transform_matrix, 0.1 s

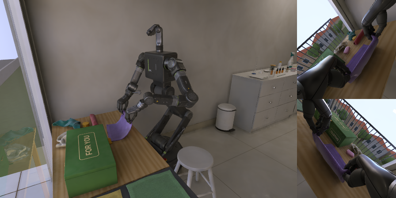R 427 65 817, 14 3 -99, 97 21 14, 0, tips 17 45 122, 22 61 126, 4 53 124, -12 51 122, -27 53 110. L 466 264 828, 11 -9 -99, -78 60 -14, 0, tips 15 -43 123, 22 -56 127, 3 -54 125, -13 -47 122, -28 -49 110. Base. Camera 1001 1274 1419, -53 -77 -35, -82 57 -1
right matrix: -0.211 0.967 0.140 0.427 0.977 0.210 0.027 0.065 -0.004 0.143 -0.990 0.817; gripper: 0.000; thumb: 0.017 0.045 0.122; index: 0.022 0.061 0.126; middle: 0.004 0.053 0.124; ring: -0.012 0.051 0.122; little: -0.027 0.053 0.110
left matrix: -0.610 -0.784 0.110 0.466 -0.792 0.604 -0.087 0.264 0.002 -0.140 -0.990 0.828; gripper: 0.000; thumb: 0.015 -0.043 0.123; index: 0.022 -0.056 0.127; middle: 0.003 -0.054 0.125; ring: -0.013 -0.047 0.122; little: -0.028 -0.049 0.110
base: 0.000 0.000 0.000

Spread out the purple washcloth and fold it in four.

right matrix: -0.212 0.968 0.138 0.409 0.977 0.210 0.026 0.068 -0.004 0.140 -0.990 0.813; thumb: 0.019 0.066 0.111; index: 0.020 0.041 0.118; middle: 0.004 0.048 0.122; ring: -0.012 0.052 0.122; little: -0.027 0.054 0.110
left matrix: -0.610 -0.785 0.109 0.444 -0.792 0.604 -0.086 0.270 0.002 -0.139 -0.990 0.825; thumb: 0.019 -0.069 0.110; index: 0.019 -0.035 0.118; middle: 0.005 -0.046 0.122; little: -0.027 -0.049 0.110
